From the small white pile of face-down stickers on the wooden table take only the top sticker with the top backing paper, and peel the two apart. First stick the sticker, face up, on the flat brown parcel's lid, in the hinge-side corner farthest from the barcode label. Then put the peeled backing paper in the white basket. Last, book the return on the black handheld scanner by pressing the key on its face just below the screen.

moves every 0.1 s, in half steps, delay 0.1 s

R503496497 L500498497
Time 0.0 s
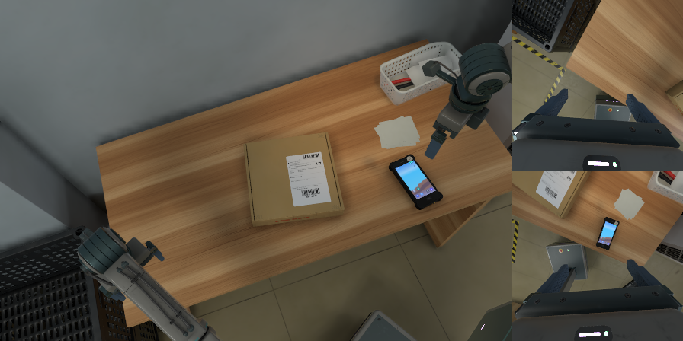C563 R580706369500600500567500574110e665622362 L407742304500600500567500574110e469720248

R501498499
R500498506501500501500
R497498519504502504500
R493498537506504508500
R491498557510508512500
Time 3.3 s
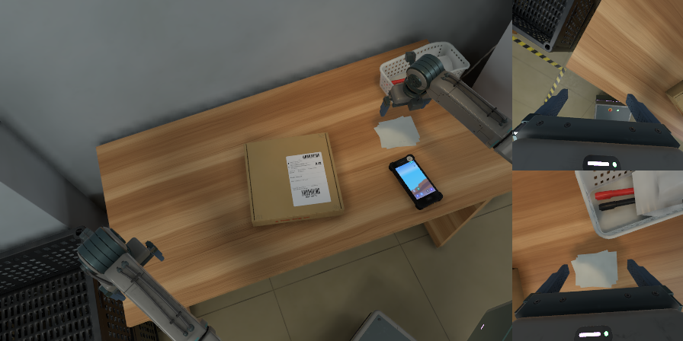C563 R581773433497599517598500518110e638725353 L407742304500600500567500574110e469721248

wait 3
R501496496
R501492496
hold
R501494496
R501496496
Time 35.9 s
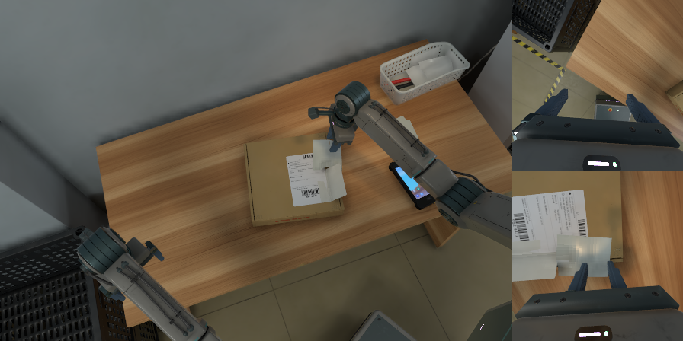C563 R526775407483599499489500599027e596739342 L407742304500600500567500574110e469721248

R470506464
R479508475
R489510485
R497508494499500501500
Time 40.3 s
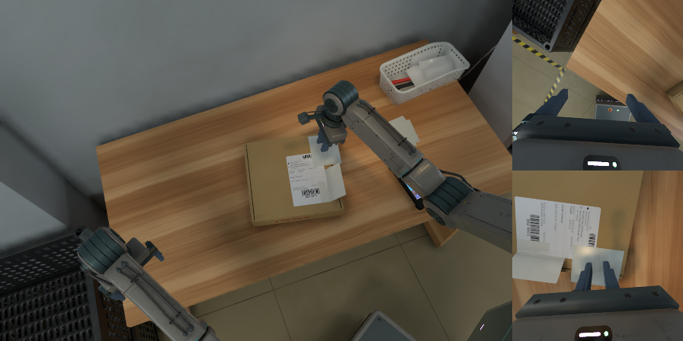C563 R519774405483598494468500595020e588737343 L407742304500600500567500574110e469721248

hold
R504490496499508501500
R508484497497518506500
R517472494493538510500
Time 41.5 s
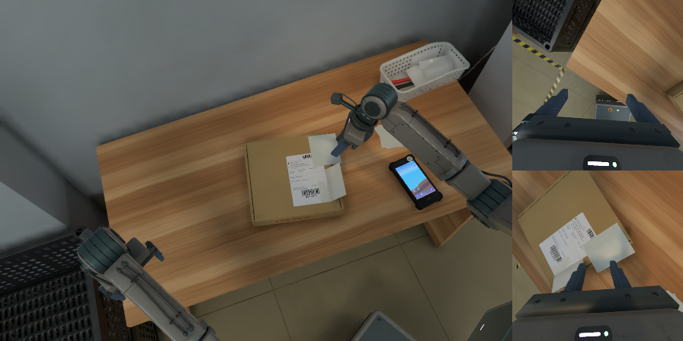C563 R529765398459591496538521590051e614740341 L407742304500600500567500574110e469721248

R532482445458574522506
R527488441454572520500
R523492440451570520505
R518496436449566521500
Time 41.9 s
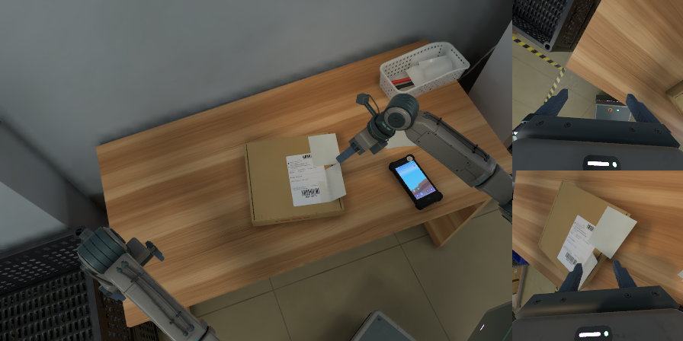C563 R534763390447585496565544562062e631739339 L407742304500600500567500574110e469720248

R513498436446564521504
R503508438447558519500
R492516447455550516500
R484522461469532510500
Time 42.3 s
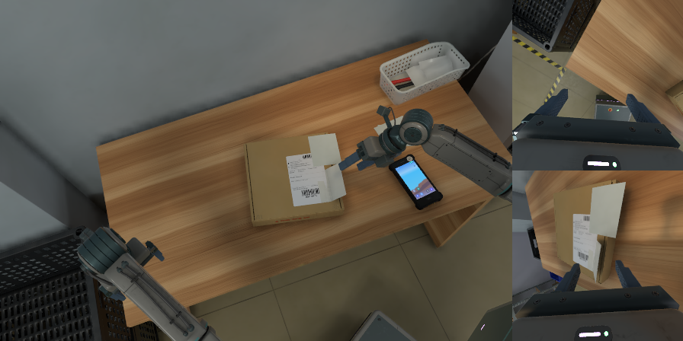C563 R536763380436577493574564522066e644737334 L407742304500600500567500574110e469720248

R481522477483518506500
R484516488
hold
hold
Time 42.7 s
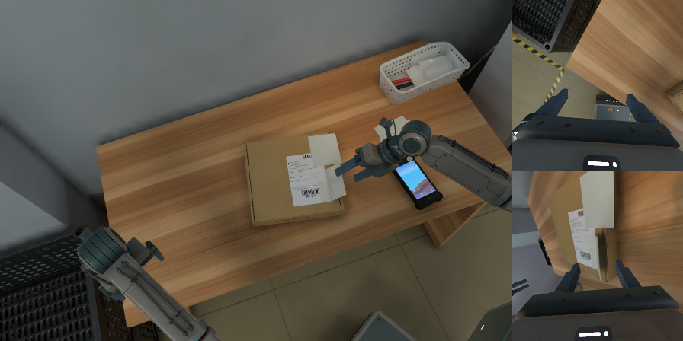C563 R533767377432573493573568507066e644740329 L406742304500600500567500574110e469720248

hold
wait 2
R496500499500500500497
R493504499500500500494
R489510498
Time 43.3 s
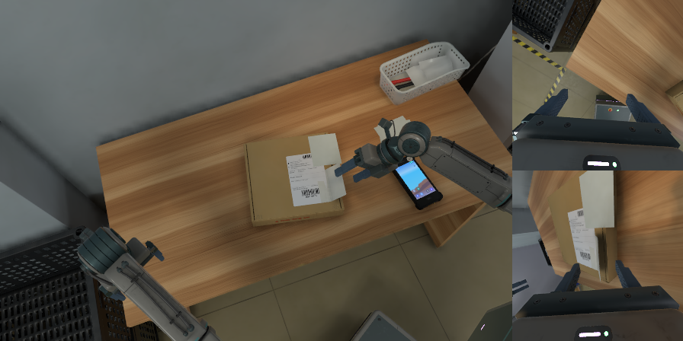C563 R533767377432573493573568507066e643741329 L407742304500600500567500574110e469720248

R484514496503500500492
R481516497
R480518495
R484514496
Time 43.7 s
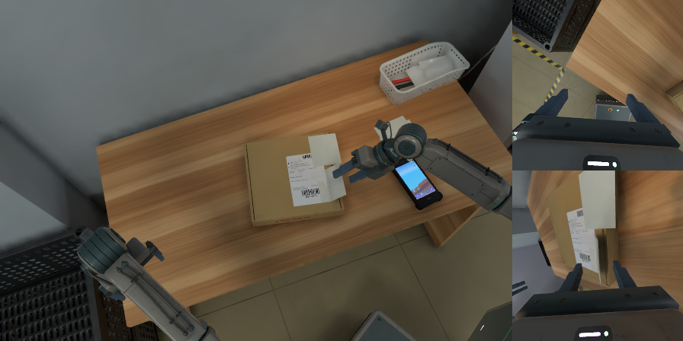C563 R531770376432573493573568508057e640743327 L407742304500600500567500574110e469720248

R490510496
R494504497
hold
hold
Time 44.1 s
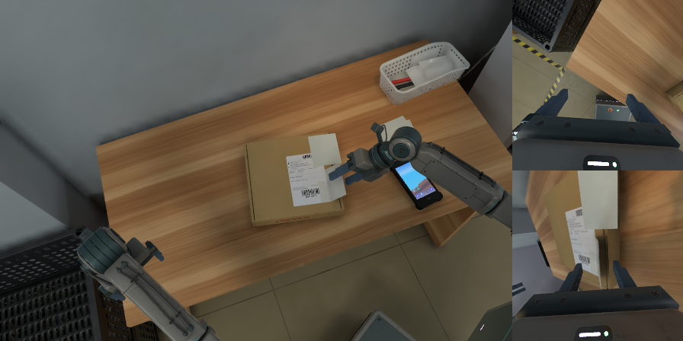C563 R529772376432573493573568508057e637745325 L406742304500600500567500574110e469720248

hold
R501496499500500500460
R501496499500500500460
R501496499500500500460
hold
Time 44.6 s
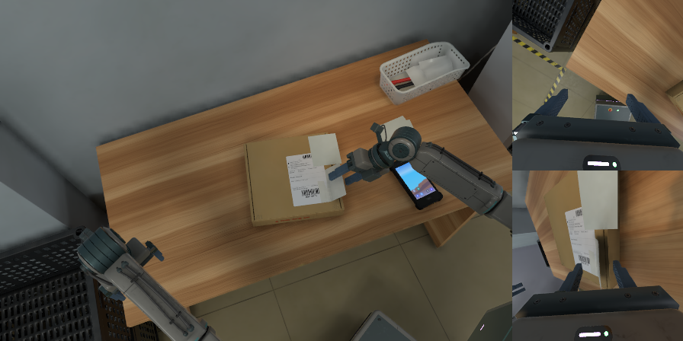C563 R529772376432573493573568508056e637745325 L407742304500600500567500574110e469720248

R500498497500500500460
R500498497500500500475
hold
hold
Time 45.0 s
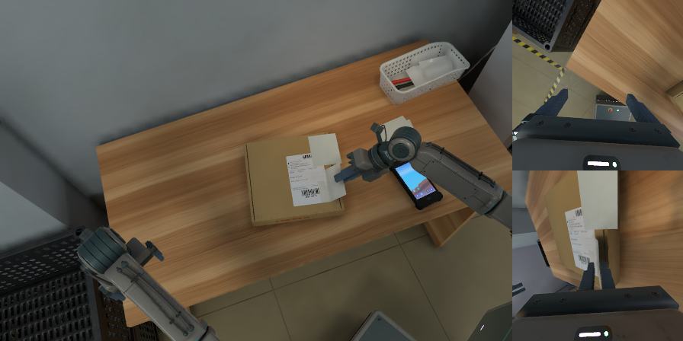C563 R528772376432573493573568508001e637745325 L407742304500600500567500574110e469720248

R501498499
hold
hold
hold
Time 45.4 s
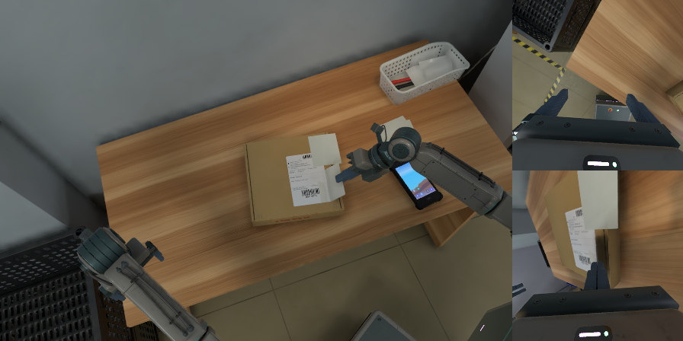C563 R528772376432573493573568507000e637745325 L407742304500600500567500574110e469720248

R504496498
R506494500
R508492500
R511490500
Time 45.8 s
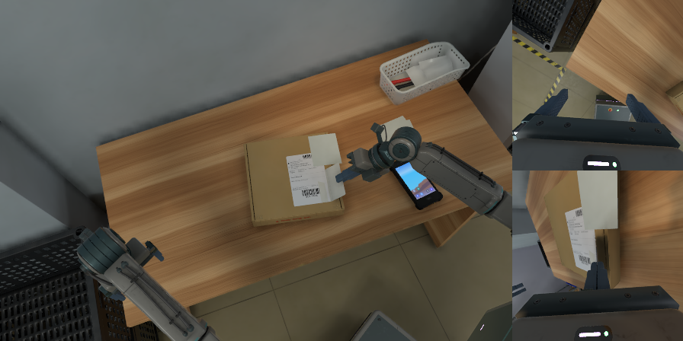C563 R529772376432573493573568507000e637745325 L406742304500600500567500574110e469720248

R513488498
R513490498
hold
R504494498
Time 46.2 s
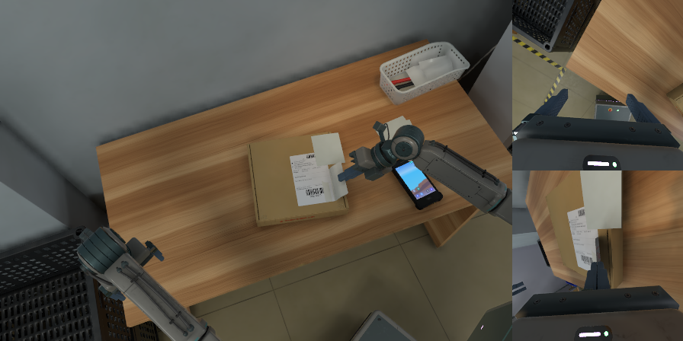C563 R530771377432573493573568508000e639744326 L407742304500600500567500574110e469720248

hold
hold
R503496497504500501500
R503496497507500501500
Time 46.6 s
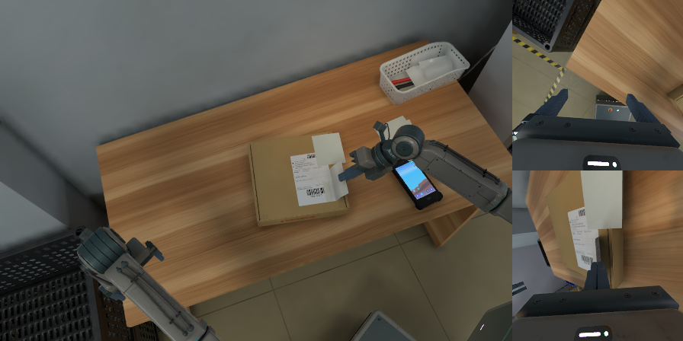C563 R530771377432573493573568508000e639743326 L406742304500600500567500574110e469720248

R503496494510500501500
R501496496510500501500
R500496494510500501500
R498496496510500501500
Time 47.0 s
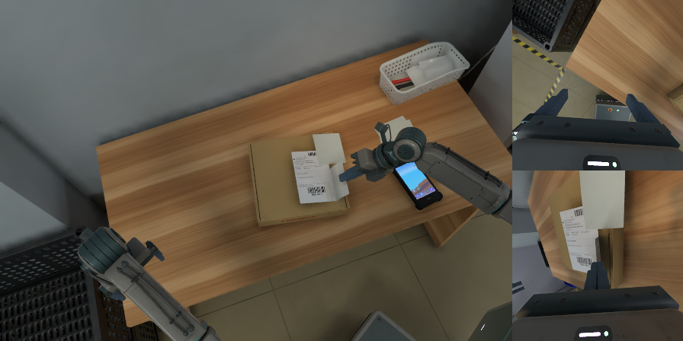C563 R531771376432573496573568511000e640744325 L407742304500600500567500574110e469720248

R500496494510500501500
R500498494510500501500
R501498496510500501500
R501500496510500501500
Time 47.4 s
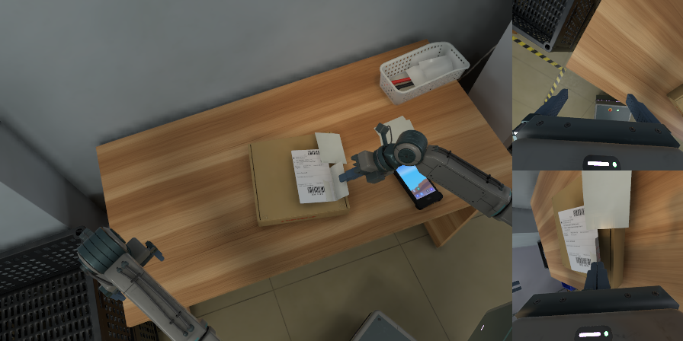C563 R531770376432573500572568514000e641744324 L407742304500600500567500574110e469720248

hold
R500498497
hold
hold
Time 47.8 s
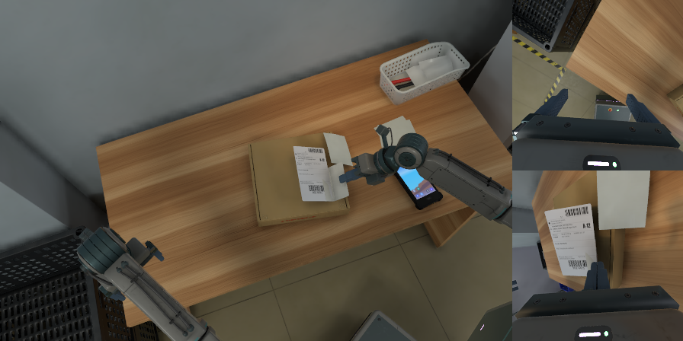C563 R531770376431573502572567517000e642744323 L406742304500600500567500574110e469720248

hold
hold
hold
hold
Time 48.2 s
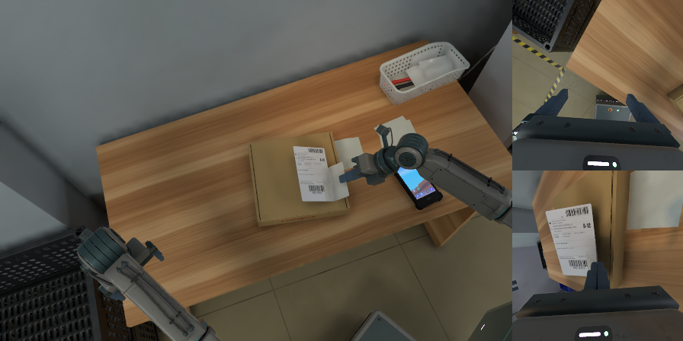C563 R531770376431573502572568517000e642744322 L407742304500600500567500574110e469720248

R500494497 L509502505503504497500
R500490497 L519510518507506493492
R499484499 L540522537511514485500
R497478497 L556534554516520479487
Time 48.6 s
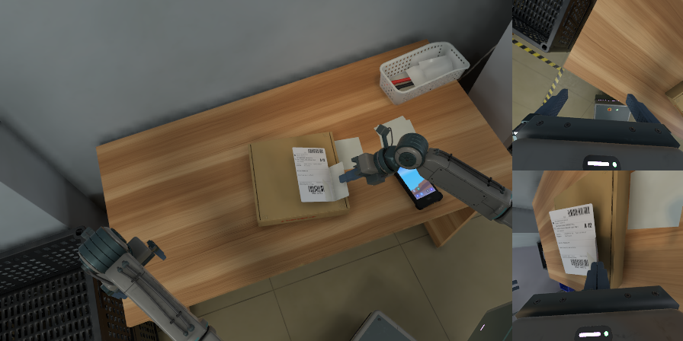C563 R531770375431573502572567517000e642744323 L408743306502600502568497573110e469721248

R496476496 L574542568519524474500
R495474493497500500500 L583546576523526469495
R494476486 L590544577524526468500
R492478482493500499500 L595542577525526466495
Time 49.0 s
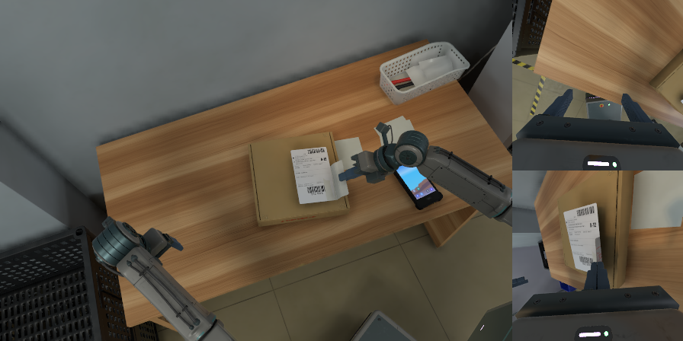C563 R530767375431573502572568516000e641744324 L419750316517598510575481563092e472721250

R491482478492498500500 L598538574527526465500
R489484474490498499500 L602536572525524464495
R489486474490498499500 L605530569525522464500
R489486474489498498500 L608526566525520464496
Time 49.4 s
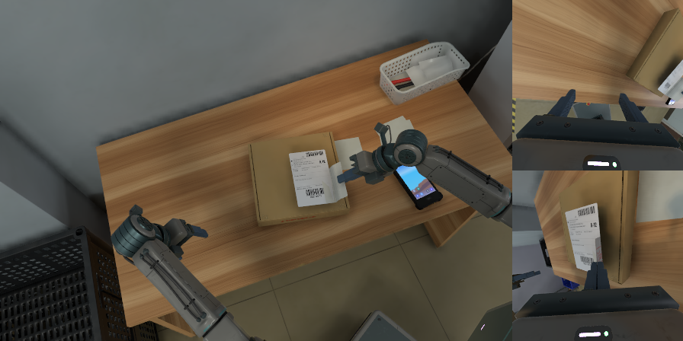C563 R528764372431573498572568514000e640744324 L434756328537591519577459548082e476722253

R490488475490500499500 L610520563524520462500
R491488478490500499500 L612516559525518461495
R494492480492500500500 L613510555524518459500
R494494486 L613504549524516459500
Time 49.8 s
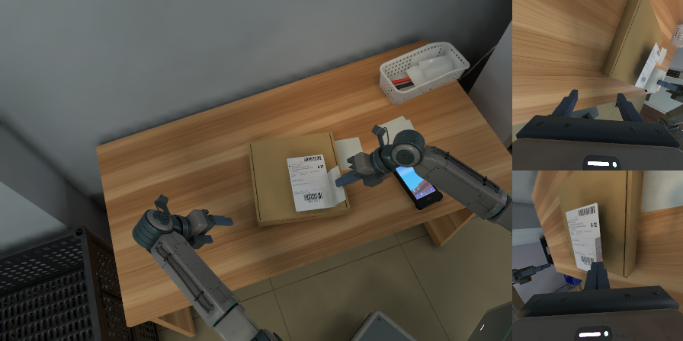C563 R527763369432573494572568510000e637745323 L451760338557579525571438534073e480722257

R498496490 L612500546524516459500
L612496543522514458497
L612492538522514458500
L609488535522512458500
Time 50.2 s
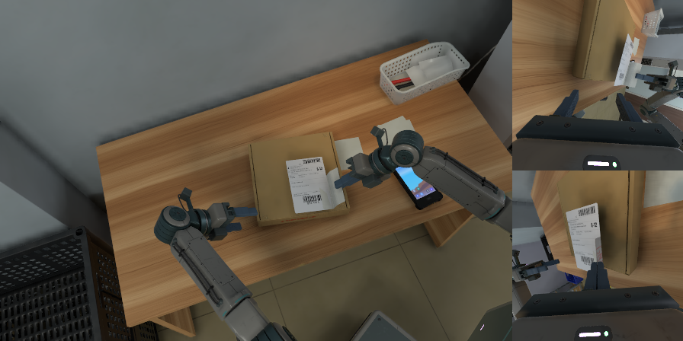C563 R526762367432573493572569509000e637746323 L467761345572563527560422521070e485721260

L600486530520510461500
L590486526517508464500
L570488518514506472500
L549490512510504480500
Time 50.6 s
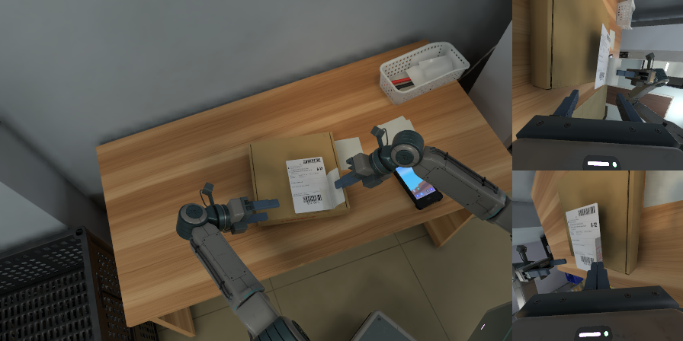C563 R526762367432573492572569509000e637746323 L484759351587541528540409508070e489721263

L528492504
hold
hold
hold
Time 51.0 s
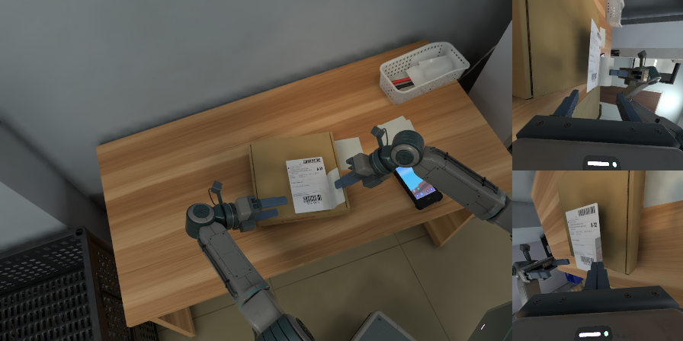C563 R526762367432573492572569509000e637746323 L489759352590534528534406504070e491721264

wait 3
L500494494
L501494493
hold
hold
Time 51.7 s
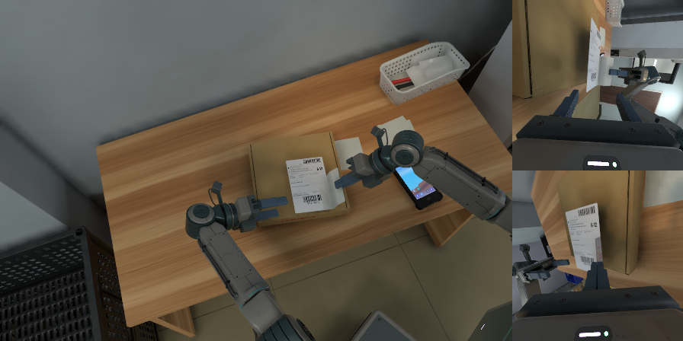C563 R526762367432573492572569509000e637746323 L489758352590534528534406504070e491722264

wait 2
L504498498
L508502500501500499500
L519506503501502496500
L524512506501502493500
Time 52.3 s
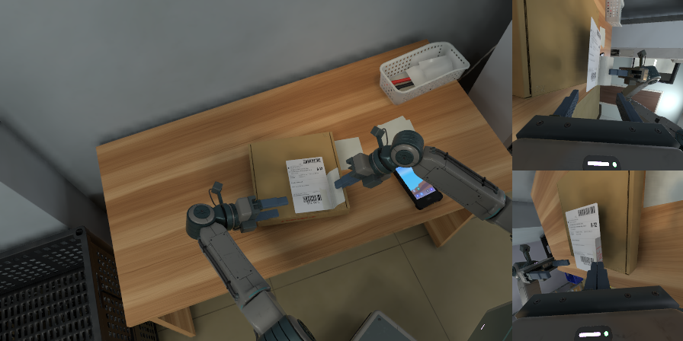C563 R526762367432573492572569509000e637746323 L490758352590534528534406504070e492722263

L532514510501502493500
L534516510501500493496
L540514510
L540512510501500496493
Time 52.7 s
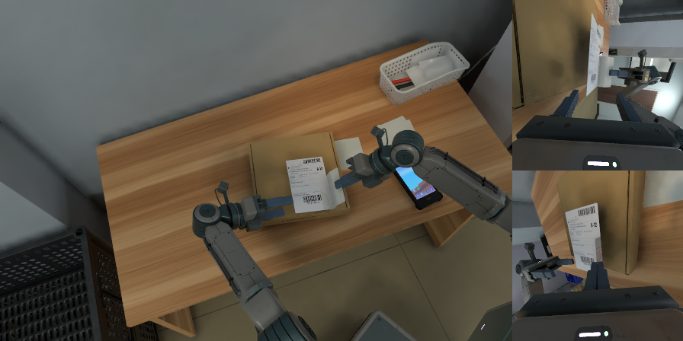C563 R526762367432573492572569509000e637746323 L494761354591530528531405503070e492721265

L539510508
L534508507
L527506506
L520504502
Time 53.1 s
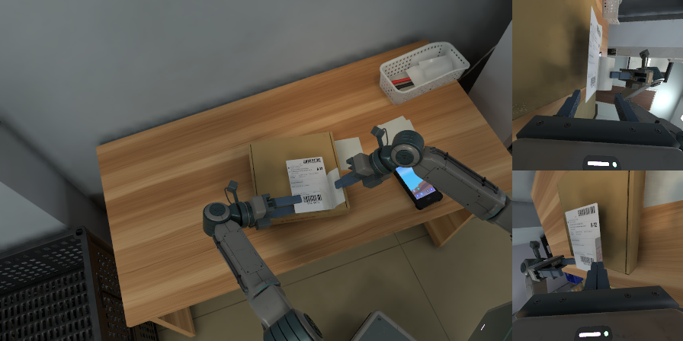C563 R526762367432573492572569509000e637746323 L500763356592528528529404503063e495721266

L511500500
hold
hold
hold
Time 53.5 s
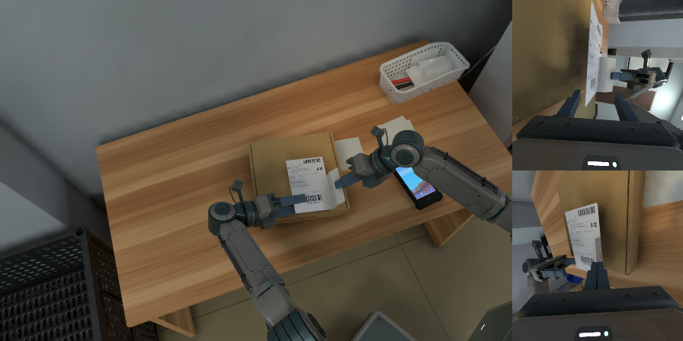C563 R526762367432573492572569509000e637746323 L502764356592528528529404503063e496721266

L500496497500500500460
L500496497500500500460
L500496497500500500460
hold
L501496496500500500460
L501496496500500500460
hold
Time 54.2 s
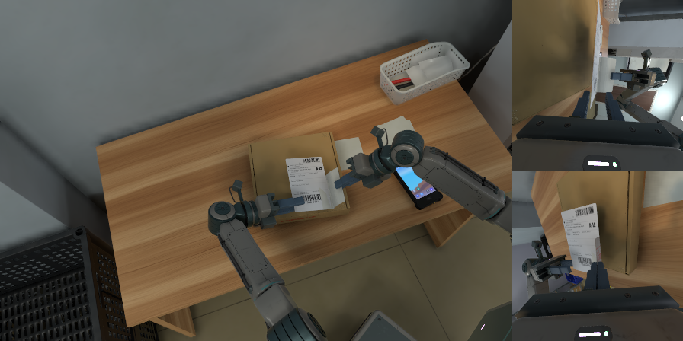C563 R526762367432573492572569509000e637746323 L502764356592528528529404503023e496721267

hold
hold
hold
hold
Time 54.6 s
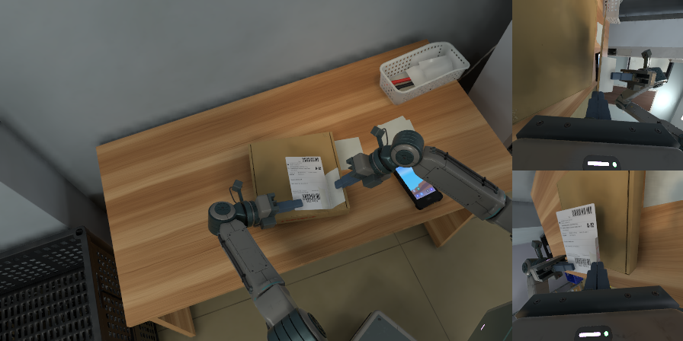C563 R526762367432573492572569509000e637746323 L502764356592529528529404503000e496721266

hold
R501498499
R507500498
R511502500
R514504499
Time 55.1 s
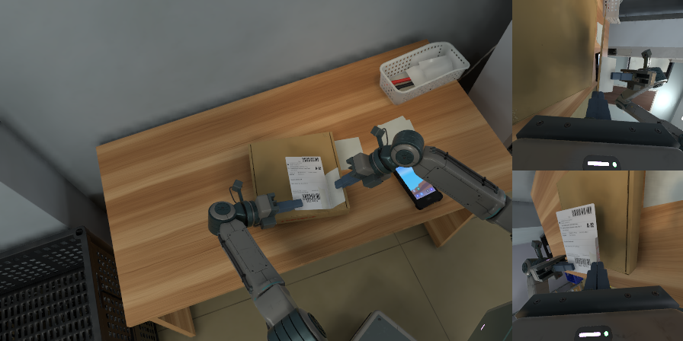C563 R527762367432573492572569509000e637746323 L502764356592529528529404503000e496721266

R514504499
R511506500
R511508500
R511508500
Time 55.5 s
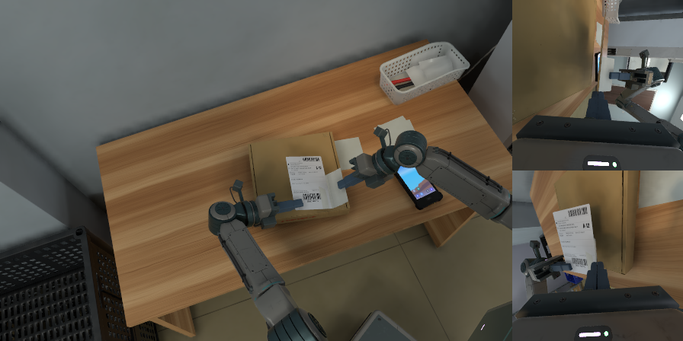C563 R529764368432573492572569509000e640745323 L502764356592528528528404503000e496721266

R511510500
R510510498
R510510498
R508510500
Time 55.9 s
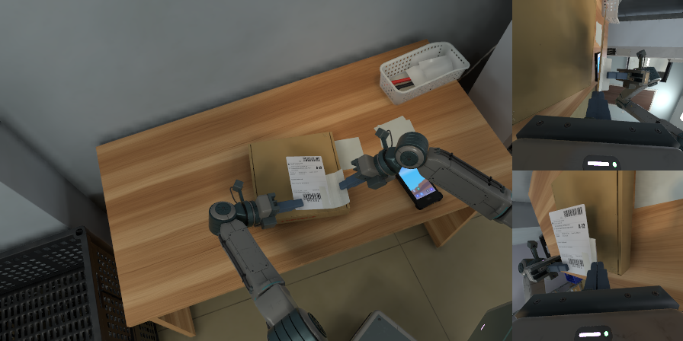C563 R530766368432573492572569509000e641744323 L503764356592528528528404503000e496721267

R508510500
R508512500
R511512500
R514512499 L496498496500498503500
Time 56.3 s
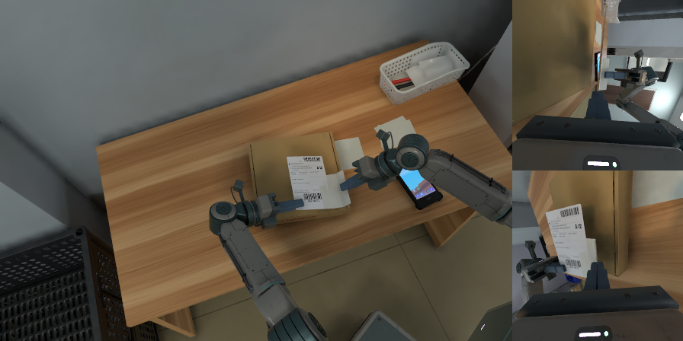C563 R531768368431572492572569509000e642744322 L503764356592528527528404503000e496721267

R516510501 L493496496
R518508501
R521508501
R523508502
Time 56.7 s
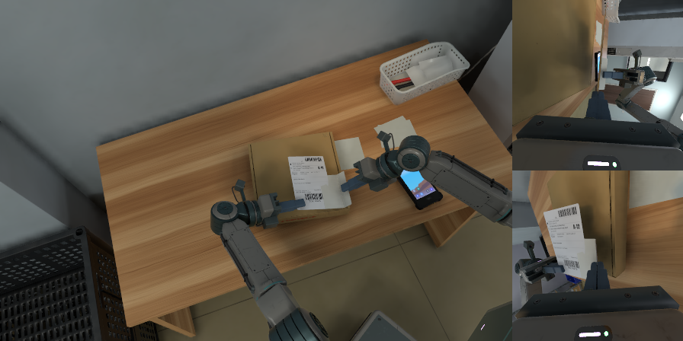C563 R531769368431572492571570509000e643744322 L504764357592528527528404503000e497722267

hold
L483494495
R517504502
hold
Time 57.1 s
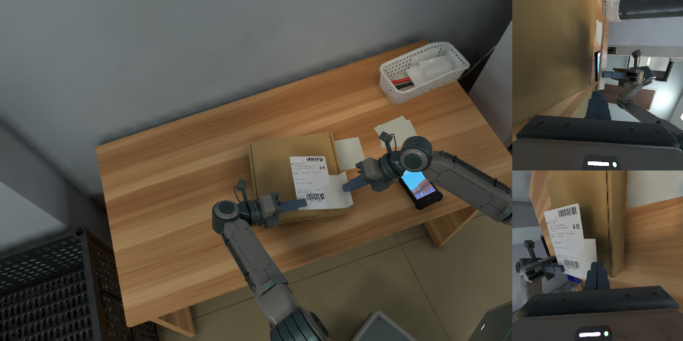C563 R532770368430571492570571509000e645743322 L505764357592528527528404503000e497721267

R516504501
hold
hold
R516504501500502503500
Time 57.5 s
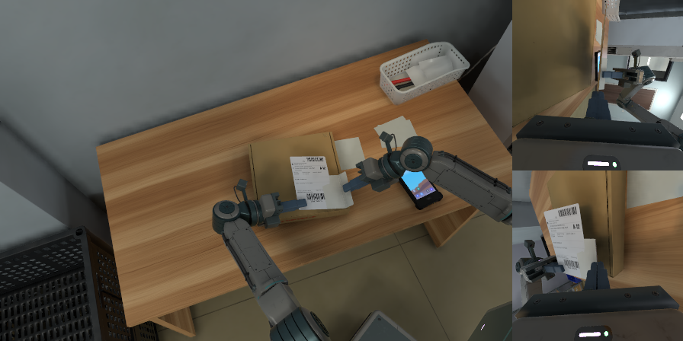C563 R533770368430571492570571509000e645743322 L505764357592528527528404503000e497721267

R516506501499502516500
R516506501497502524500
R517506502498502528500
R517506502497502530500
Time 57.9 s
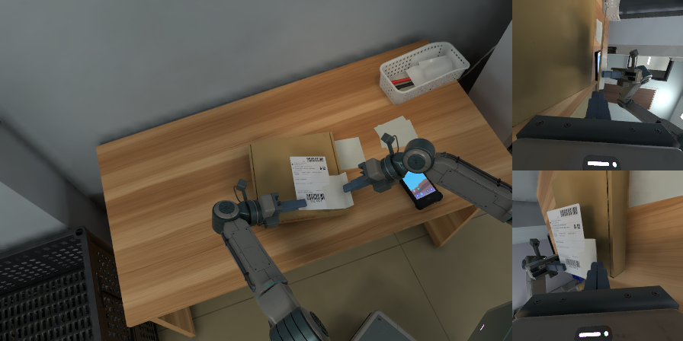C563 R533770368424564491564577508000e649742321 L505765357592528526528404503000e497721267

R517506502497502530500
R516506501497502530500
R516506501497502530500
R517506502497502533500
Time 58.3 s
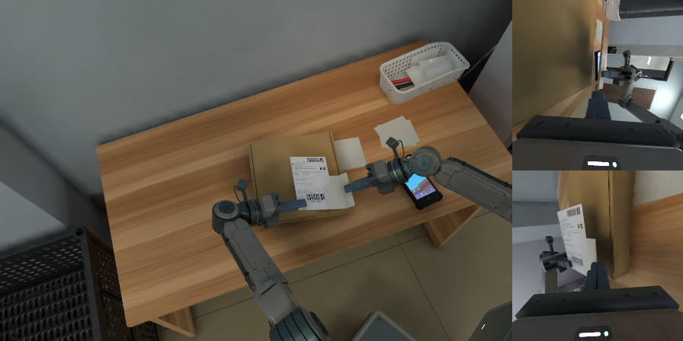C563 R533771368413548489548588506000e653741319 L505764356592528526528404503000e497721267

R516506504497502530500
R516506504498502520500
R514504502499502510500
R514504502
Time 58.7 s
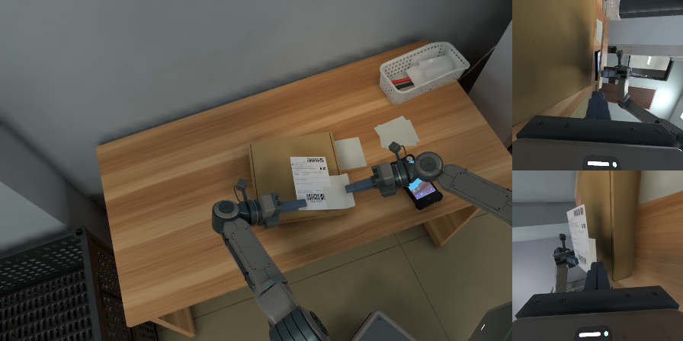C563 R533771368406531488531595504000e654741317 L505764356592528526528404503000e497721267

hold
hold
hold
hold
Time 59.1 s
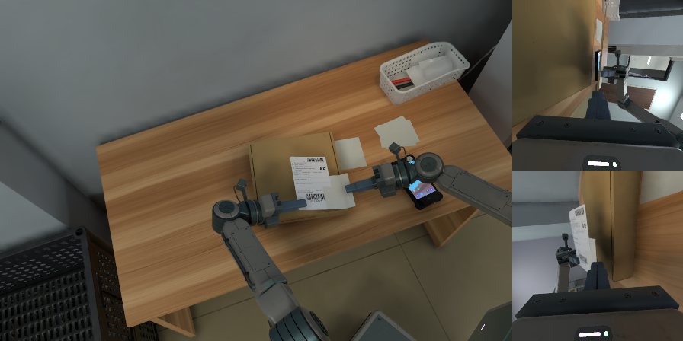C563 R533771368405529488529596504000e654741316 L505764356592528526528404503000e497721267

R517504502
R521504503
R524506506
R527506506
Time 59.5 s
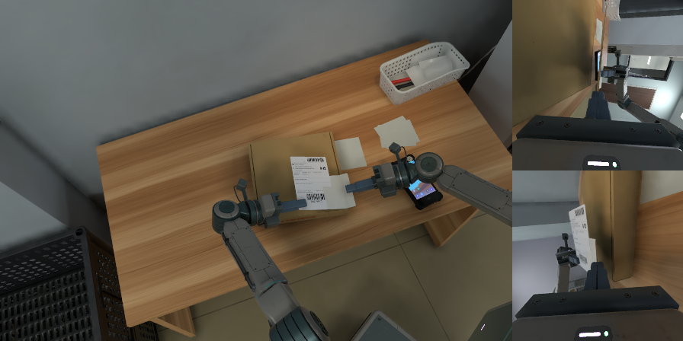C563 R533771368405529488529596504000e654741317 L505764356592528526528404503000e497721267

R529508507
R530508506
hold
hold
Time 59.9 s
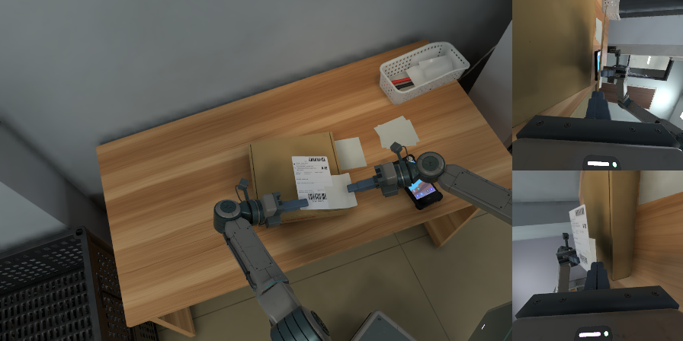C563 R535771368405528487528596504000e655741317 L506765357593528526528404503000e498721267

hold
hold
R524508506
R527508509
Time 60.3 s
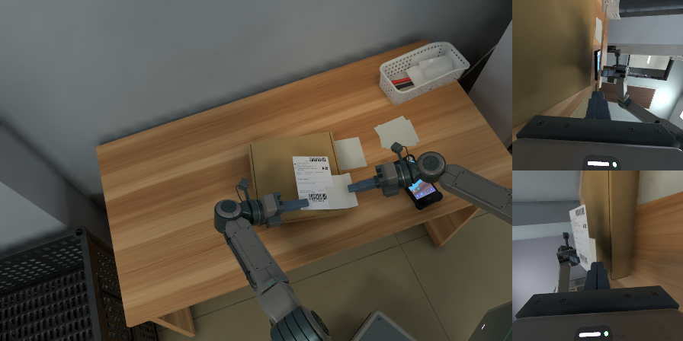C563 R535771368405528487528596504000e655740317 L506765357593528525528404503000e498721268

R530508509
R533510509
R534510510
R536510508
